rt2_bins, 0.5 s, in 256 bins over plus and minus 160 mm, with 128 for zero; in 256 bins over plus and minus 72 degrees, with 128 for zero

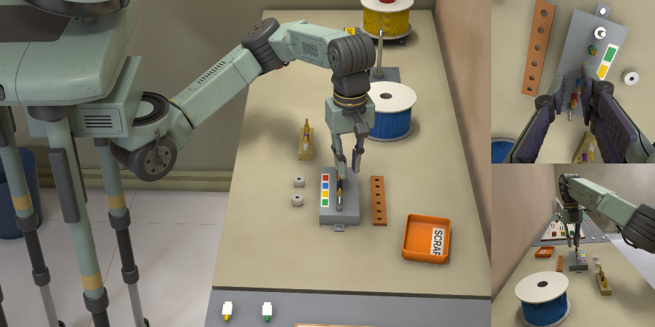R 658 -92 815, 1 0 -100, -96 -27 -1, 18. Base. Camera 579 -1369 1719, -8 81 -58, 100 7 -4

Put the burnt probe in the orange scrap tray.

0 118 127 107 128 129 120 216 128 128 128
